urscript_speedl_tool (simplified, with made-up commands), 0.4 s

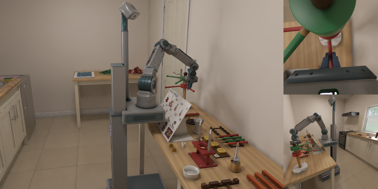R 439 544 2029, -6 96 26, 97 0 23, 11. Base. Camera 760, 0 29 96, 100 -1 0

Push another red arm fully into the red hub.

speedl(in_tool([0.005, 0.000, 0.003, 0.21, 0.00, 0.06]), a=5)
rq_move(255)
set_base([0.000, 0.000, 0.000])
